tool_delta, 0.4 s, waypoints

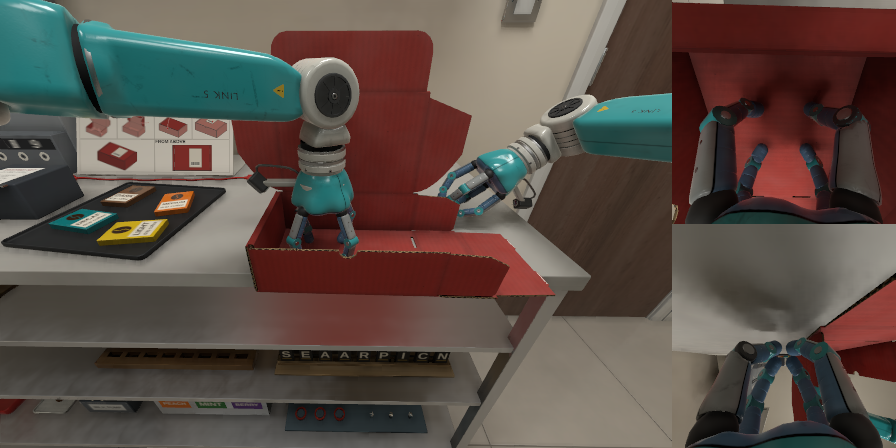R 208 220 429, -77 64 1, -46 -54 -70, 12, tips 0 -13 123, 12 0 123, 0 12 123, -13 0 123. L -18 240 325, 0 100 0, -70 0 71, 60, tips 0 37 123, 37 0 123, 0 -37 123, -36 0 123. Base. Head 0 32. Camera 1055, 0 52 85, 100 0 0

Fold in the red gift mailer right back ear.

R519540521500500501501t500500499i500500500m500501500r500500500 L501500512499501500502t500500500i501500501m500499502r492500501 B500500500
